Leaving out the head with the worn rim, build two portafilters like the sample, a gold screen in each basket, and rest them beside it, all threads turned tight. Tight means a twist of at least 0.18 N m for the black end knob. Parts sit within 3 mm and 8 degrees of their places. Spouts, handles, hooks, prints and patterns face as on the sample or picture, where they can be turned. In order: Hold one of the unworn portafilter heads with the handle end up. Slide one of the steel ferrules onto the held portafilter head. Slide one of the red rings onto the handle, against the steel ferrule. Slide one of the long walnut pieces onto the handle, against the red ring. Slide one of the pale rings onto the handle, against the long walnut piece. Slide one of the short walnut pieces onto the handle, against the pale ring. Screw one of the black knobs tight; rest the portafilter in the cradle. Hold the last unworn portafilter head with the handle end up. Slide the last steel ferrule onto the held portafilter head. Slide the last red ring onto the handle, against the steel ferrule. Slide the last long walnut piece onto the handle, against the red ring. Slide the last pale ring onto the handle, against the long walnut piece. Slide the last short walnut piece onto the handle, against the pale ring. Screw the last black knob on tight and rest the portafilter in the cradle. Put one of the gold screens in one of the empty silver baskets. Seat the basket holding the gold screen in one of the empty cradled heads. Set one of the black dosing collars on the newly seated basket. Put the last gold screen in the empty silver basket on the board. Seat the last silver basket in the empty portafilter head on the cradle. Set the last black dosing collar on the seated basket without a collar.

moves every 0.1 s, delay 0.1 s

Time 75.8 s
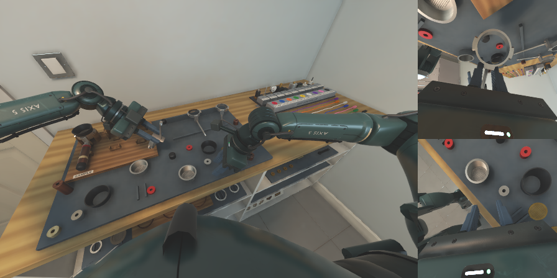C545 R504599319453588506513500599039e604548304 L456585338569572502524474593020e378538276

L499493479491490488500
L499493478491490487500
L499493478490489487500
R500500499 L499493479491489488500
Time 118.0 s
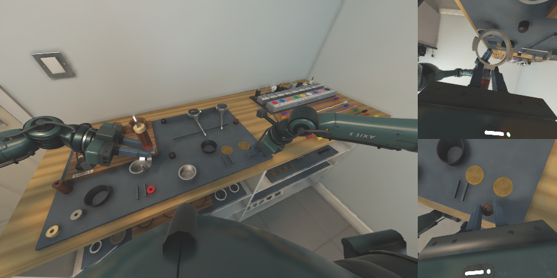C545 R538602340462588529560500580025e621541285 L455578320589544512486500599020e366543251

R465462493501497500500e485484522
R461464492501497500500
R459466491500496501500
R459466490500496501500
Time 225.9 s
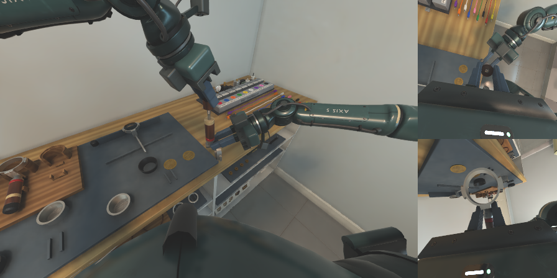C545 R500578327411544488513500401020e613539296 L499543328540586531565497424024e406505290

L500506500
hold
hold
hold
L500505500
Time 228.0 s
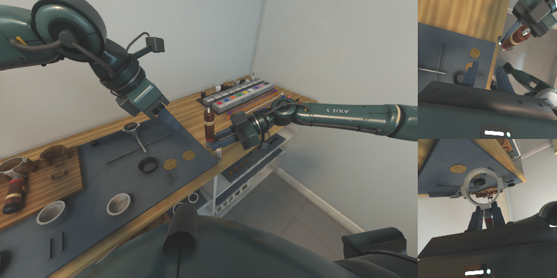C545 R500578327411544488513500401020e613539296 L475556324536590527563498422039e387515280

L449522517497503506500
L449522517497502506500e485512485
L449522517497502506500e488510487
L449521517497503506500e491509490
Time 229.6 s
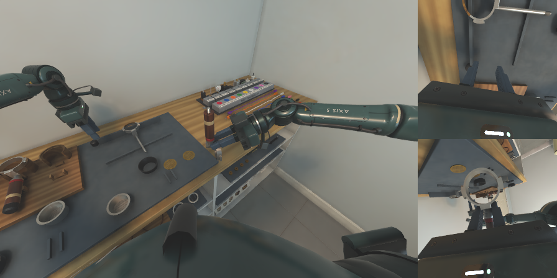C545 R500578327411544488513500401020e612539296 L387593353506600503549500413039e379532276

L467514511498502504500
L477510508499502503500
L488505505500501502500
hold
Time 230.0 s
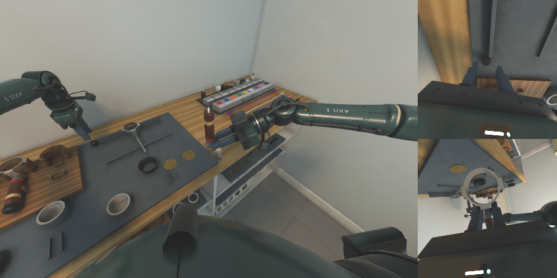C545 R500578327411544488513500401020e612539296 L375598357501600500547499412039e384536283

L501499500500500501500
L501499500
L500501500
L500510500
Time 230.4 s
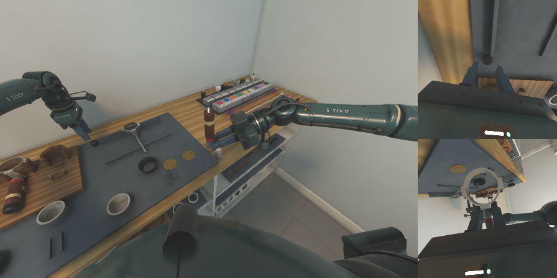C545 R500578327411544488513500401020e612539296 L374598358500600500547500412039e385536284

L501519499
L501522500
L501521500
L500516500
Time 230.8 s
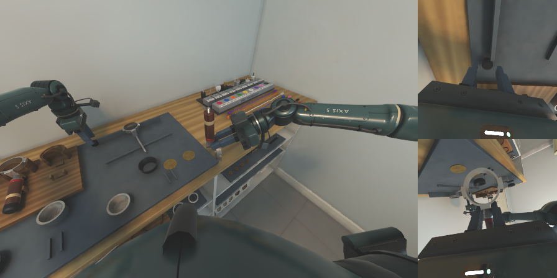C545 R500578327411544488513500401020e612539296 L374605357500600500547500412039e385539284

L500512499
L500506500
hold
hold
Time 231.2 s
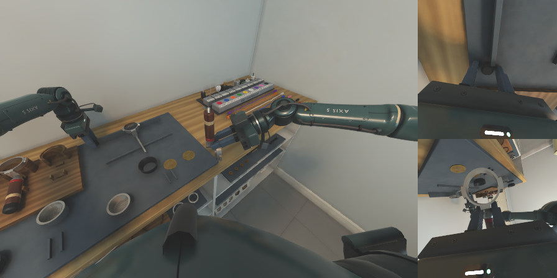C545 R500578327411544488513500401020e612539296 L375610357500600500547500412039e386542284

L499500500500500501461
hold
L500500500
hold
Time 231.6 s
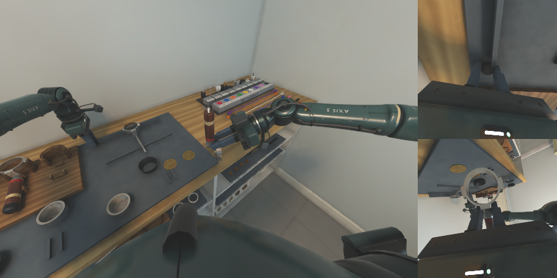C545 R500578327411544488513500401020e612539296 L374610357499600500547500411026e386542284

hold
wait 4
L502487499
L506473497500498500500
L520465492500494499500
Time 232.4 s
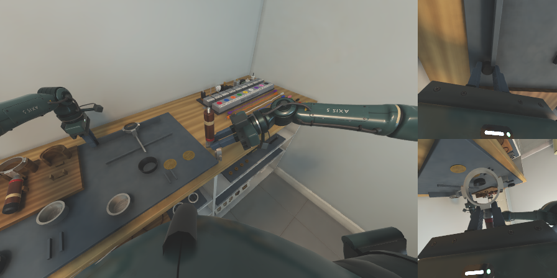C545 R500578327411544488513500401020e613539296 L375609357499600500547500412025e385541284

L534467487500491499500
L545469484500489499500
L547472481499487499500
L549474481499486499500e496484493
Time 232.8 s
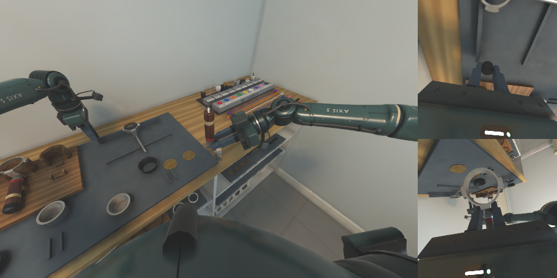C545 R500578327411544488513500401020e612539296 L387595353500600501556501417025e380534278

L549475481499486499500e499483496
L549475481499487499500
L549475481499487499500
L549475481499487499500
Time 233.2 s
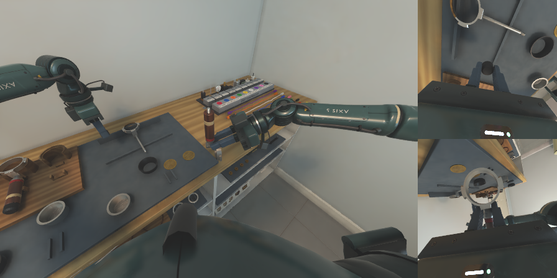C545 R500579327411544488513500401020e612539296 L407584345500600500572500430025e379527275

L549475481499487499500
L549475481499487499500
L549475481499486499500
L549475482500486499500e515481510
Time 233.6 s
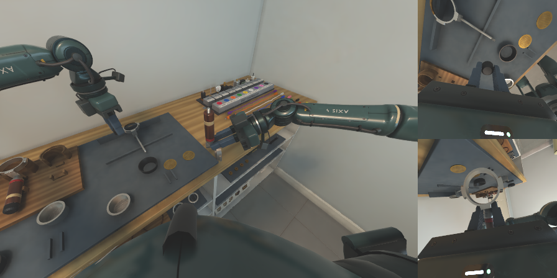C545 R500579327411544488513500401020e612539296 L427574337501600499583499445025e382522277

L548475482500487499500e518478510
L548475481499487499500
L548475481499487499500
L549475481499486499500
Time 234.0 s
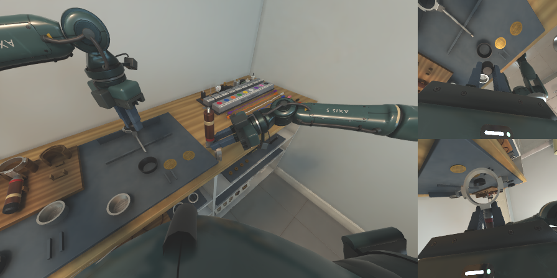C545 R500578327411544488513500401020e612539296 L448563329502600499592498462025e389513281

L549475481499487499500
L548475481499487499500
L548475482500487499500
L549475482500486499500
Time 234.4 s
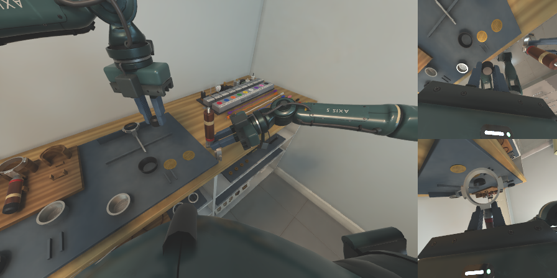C545 R500578327411544488513500401020e612539296 L465554322503600499597497478025e400505286

L549476485500486499500
L547481495499486499500e542480506
L544486506499485499500
L534493512500488500500
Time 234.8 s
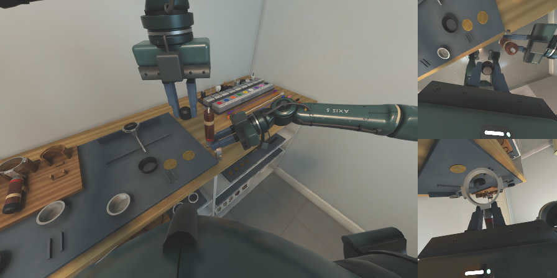C545 R500578327411544488513500401020e612539296 L488543316504600499600496500025e416496289

L522497513500492500500
L509500509500496499500
L502500503500498499500
hold
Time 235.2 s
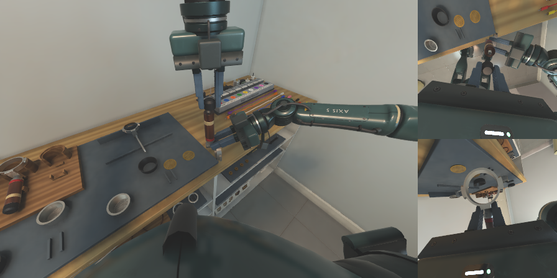C545 R500578327411544488513500401020e612539296 L499541320504600499599496513025e428494291

L500500500
L500501501
L499502507501500500500
L498502513
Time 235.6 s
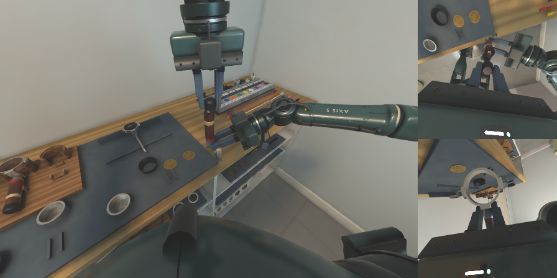C545 R500578327411544488513500401020e612539296 L499541321505600500599495514025e427494291

L498504514501500500500
L498506510501500501500
L499507505
L500507502501500500500
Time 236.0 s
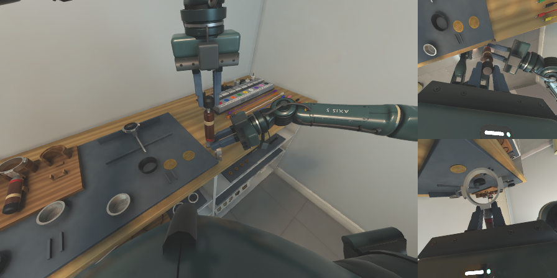C545 R500578327411544488513500401020e612539296 L498543325504600501599496514025e428495292

L500505500
hold
hold
hold
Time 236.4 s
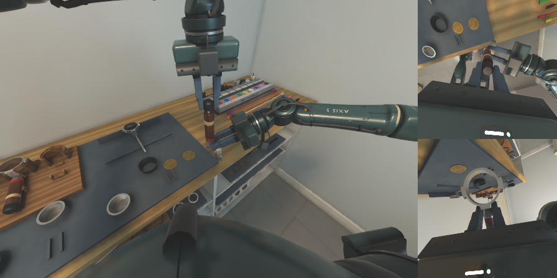C545 R500578327411544488513500401020e612539296 L498545326504600502599496514025e428496293

L500501500
L500503500
L501505500
L501506500
L501506500
L501506500
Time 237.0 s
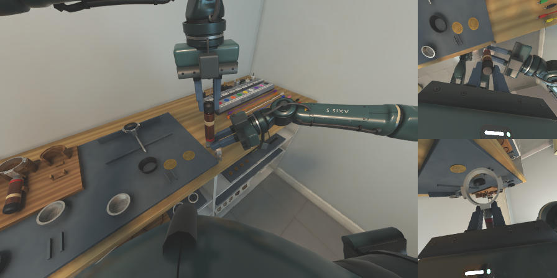C545 R500578327411544488513500401020e612539296 L498547326504600502599496514025e428497293

R500499500 L500499500
hold
hold
hold
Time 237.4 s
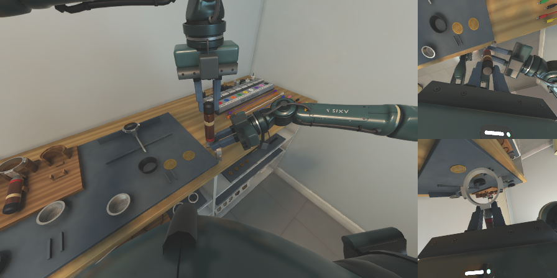C545 R500579327411544488513500401020e612539296 L498547326504600502599496514025e428497293

hold
hold
L500500499500513500500
L500500499501527500500
L500500500502540500500
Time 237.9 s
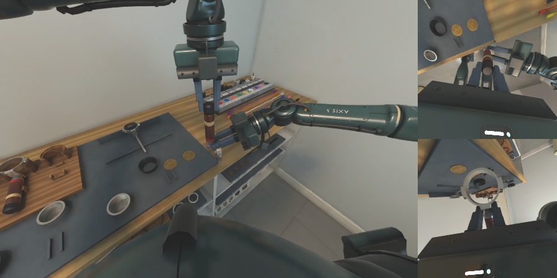C545 R500579327411544488513500401020e612539296 L498547326504600502600496502025e428497294

L499500500502548500500
L500500500502552501500
L500500500502553501500
L500500499502553501500
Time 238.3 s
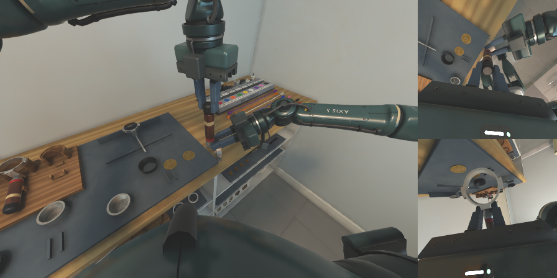C545 R500579327411543488513500401020e613539296 L498547326504600502578498438025e427502296

L500500499502553501500
L500500500503553501500
L500500500502553501500e500507503
L500500500502553501500
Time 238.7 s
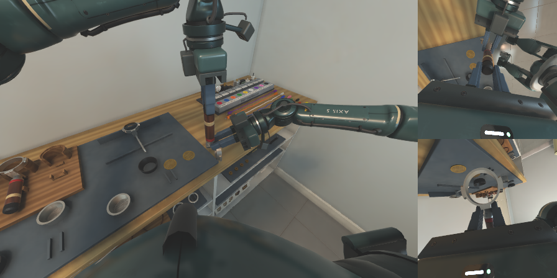C545 R500579327411543488513501401020e613540296 L498547326504600501514501401025e427507299

L500500500503553501500
L500500500503554501500
L500500500503554501500
L500500500503553501500e499501500
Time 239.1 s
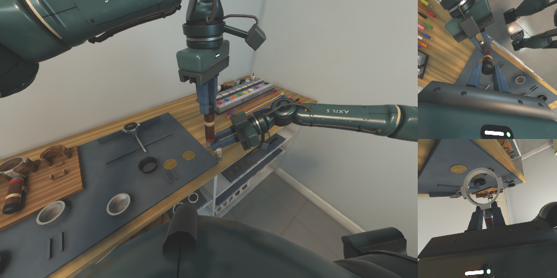C545 R500579327411544489513501401020e613539296 L498547326504600501449503414025e427511300

L500500500503553501500e499496498
R500499500499500500500 L500499499503553501500
L500500500503553501500e499500500
L500500500503554501500e499497499
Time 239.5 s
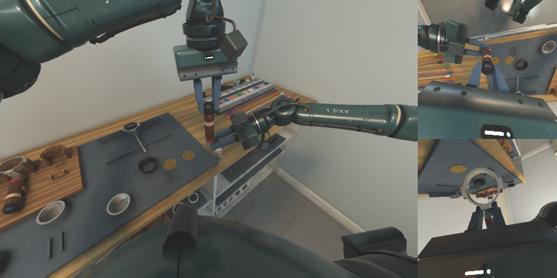C545 R500578327411544488513500401020e613539296 L498547326504600502402504483025e427511301

L500500500502553501500
L500500499502553501500
L500500500502552501500
L500500500502545500500
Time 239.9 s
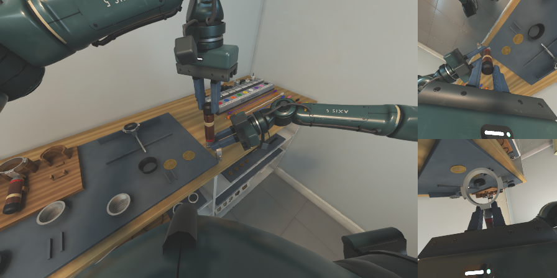C545 R500579327411544488513500401020e612539296 L498547326504600502417502556025e428512301

L500500500502535500500
L500498499501520500500
L500497499
L500497499500501500500
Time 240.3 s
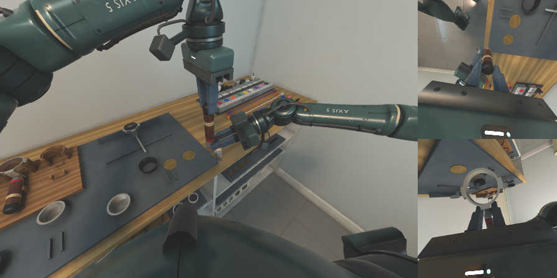C545 R500579327411544488513500401020e612539296 L498547326504600502446501584025e428515302

L500498500
hold
hold
L500500500500500500510
L500501500499497500509
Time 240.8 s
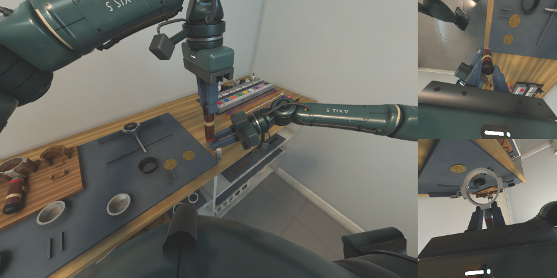C545 R500578327411544488513500401020e612539296 L498547326504600502447500585025e428515302

L500501499499486500500e499495498
L500501499499472499500
L500500500498458499500
L500500500497449499500
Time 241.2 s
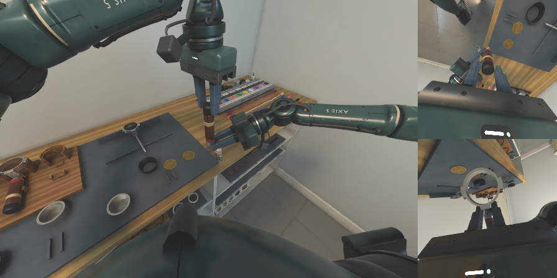C545 R500579327411544488513500401020e612539296 L498547326504600502426502567034e428513302

L500500500497445499500
L500500500498444499500
R500499499 L500500500498443499500e499488495
L500499500497443499500
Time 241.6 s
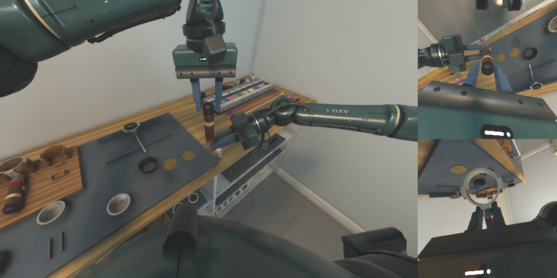C545 R500579327411544488513500401020e612539296 L498547326504600502400504495034e427510300

L500500500497444499500
L500500500497443499500
L500500500498443499500
L500499500498443499500e500486492
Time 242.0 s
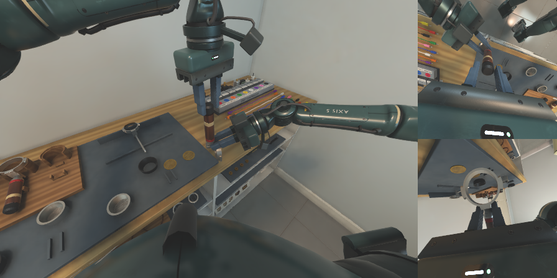C545 R500579327411544488513500401020e612539296 L498547326504600501436504423034e427506298

L500500499497444499500
L500500500497444499500
L500500500498444499500
L500500500498443499500
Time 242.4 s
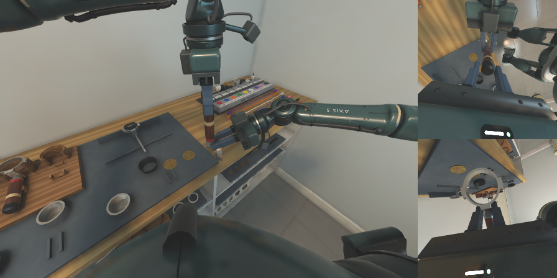C545 R500578327411544488513500401020e613539296 L498547326504600501512501401034e427501295

L500500499497444499500e503484491
L500500500497444499500
L500500500498443499500
L500500500498443499500
